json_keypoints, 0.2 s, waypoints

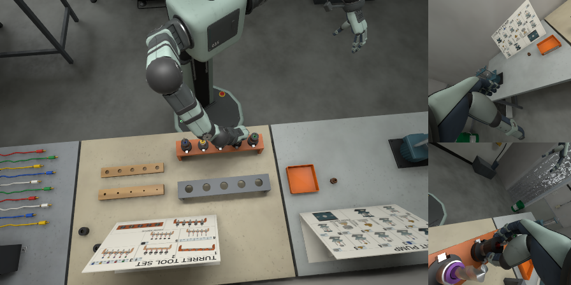R 435 -156 146, 0 0 -100, 10 99 0, 27, tips 11 19 104, 20 59 105, 5 59 105, -9 34 53. L 430 344 355, 0 0 -100, -100 0 0, 81, tips 13 10 103, 18 -89 104, 3 -89 105, -11 -90 102. Base. Camera 664 -446 1087, -27 20 -94, 60 80 0
{"right": {"points": [434.6, -156.1, 266.5, 432.2, -179.5, 146.5, 437.0, -132.7, 146.5], "thumb": [11.4, 19.4, 103.9], "index": [20.5, 58.9, 105.3], "middle": [5.4, 59.4, 104.7], "ring": [-8.7, 34.1, 52.5]}, "left": {"points": [429.8, 344.2, 474.7, 379.3, 344.2, 354.8, 479.9, 344.1, 354.6], "thumb": [12.6, 10.3, 103.3], "index": [17.7, -89.0, 104.3], "middle": [3.4, -89.5, 105.3], "ring": [-10.5, -90.1, 102.1]}, "base": [0.0, 0.0, 0.000]}

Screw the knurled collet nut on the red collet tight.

{"right": {"points": [433.7, -155.5, 266.8, 424.9, -169.1, 146.8, 442.1, -141.9, 146.8], "thumb": [15.4, 35.5, 100.0], "index": [18.4, 50.2, 103.3], "middle": [5.3, 52.5, 102.6], "ring": [-8.7, 34.1, 50.5]}, "left": {"points": [429.9, 344.9, 474.5, 379.3, 344.8, 354.6, 479.9, 344.8, 354.4]}}
